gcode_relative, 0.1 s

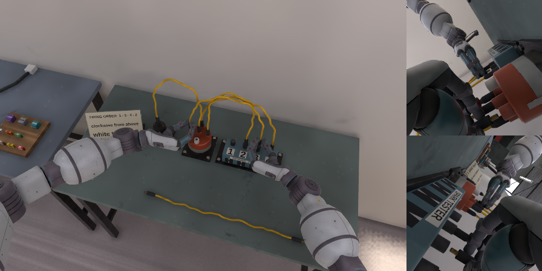R 817 -183 142, 94 34 1, -34 94 -1, 7, tips 22 43 154, 34 72 155, 11 68 155. L 810 106 158, 89 -45 0, 45 89 -3, 7, tips 21 -42 153, 34 -71 154, 11 -68 155. Camera 143 -172 1149, 53 17 -83, 29 -96 -2

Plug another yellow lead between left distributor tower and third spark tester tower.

T1 G91 G1 X0.1 Y0.0 Z0.0 A0.0 B0.0 C0.0 S0.0
T2 G91 G1 X0.1 Y0.0 Z0.0 A0.0 B0.0 C0.0 S0.3
